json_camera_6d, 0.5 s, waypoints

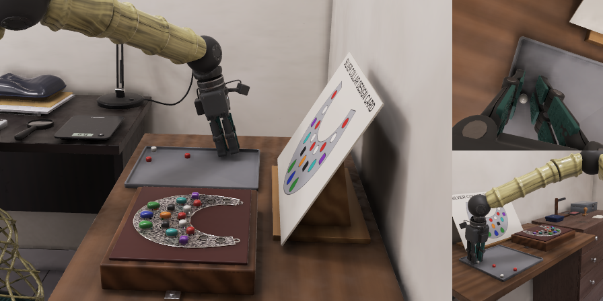R 4 -12 1487, 24 91 32, -6 35 -94, 21. Base. Camera 1380, 1 -94 -35
{"arm": {"position": [0.004, -0.012, 1.487], "rotation": [0.968, -0.208, -0.140, -0.060, 0.347, -0.936], "gripper": 0.021}, "base": [0.000, 0.000, 0.000]}

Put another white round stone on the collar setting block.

{"arm": {"position": [0.004, -0.012, 1.488], "rotation": [0.968, -0.205, -0.147, -0.069, 0.347, -0.935], "gripper": 0.006}, "base": [0.000, 0.000, 0.000]}
